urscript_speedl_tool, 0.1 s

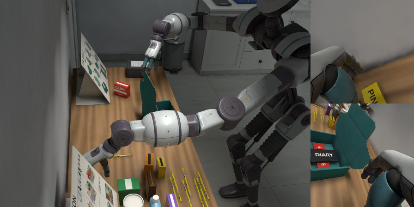R 40 960 1745, -5 100 -8, -47 -9 -88, 88, tips 21 3 153, 30 112 155, 5 112 155. L -191 1069 1012, -2 100 0, 92 2 39, 105, tips 21 5 153, 30 -121 155, 6 -121 155. Base. Camera 1147, 4 56 83, 100 -7 0

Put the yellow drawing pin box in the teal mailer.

speedl(in_tool([0.000, 0.000, 0.000, 0.00, 0.00, 0.00]), a=5) # right
rq_move(66) # right
set_thumb([0.000, 0.000, 0.000]) # right
set_index([0.000, 0.000, 0.000]) # right
set_middle([0.000, 0.000, 0.000]) # right
speedl(in_tool([-0.003, 0.006, 0.110, 0.00, 0.00, 0.00]), a=5) # left
rq_move(30) # left
set_thumb([0.000, 0.000, 0.000]) # left
set_index([0.000, 0.000, 0.000]) # left
set_middle([0.000, 0.000, 0.000]) # left
set_base([0.000, 0.000, 0.00])
